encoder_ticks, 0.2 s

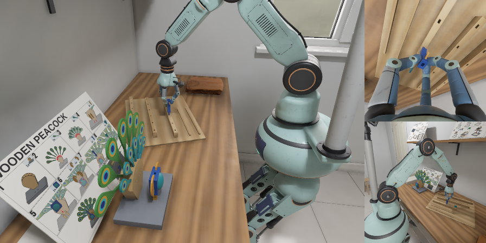R joints 17 32 99 3 41 -40, 482 -151 110, 1 0 -100, 94 35 1, 8, tips 0 -18 147, 7 7 144, -6 7 144. Torso joints 283. Base. Camera 312 805 595, 9 -85 -52, -99 -11 2
2240,2417,3172,2084,2517,1598,8,0,-18,147,7,7,144,-6,7,144,283,0,0,2048

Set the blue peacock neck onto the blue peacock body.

2228,2370,3178,2080,2558,1615,0,0,0,138,1,-6,138,0,-7,138,283,0,0,2048
